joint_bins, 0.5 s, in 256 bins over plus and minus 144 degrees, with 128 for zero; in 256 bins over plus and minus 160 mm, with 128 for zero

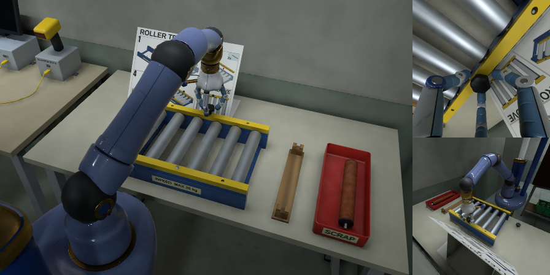R joints 23 48 28 69 -22 69 0, 629 -74 113, 0 0 -100, 100 9 -1, 45, tips 0 -30 147, 27 16 146, -26 16 146. Torso joints 538. Base. Camera -332 -387 841, 72 24 -65, 33 -94 2

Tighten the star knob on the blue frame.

134 131 139 128 119 131 79 81 128 128 128 128 128 128 128 128 128 128 128 128 128
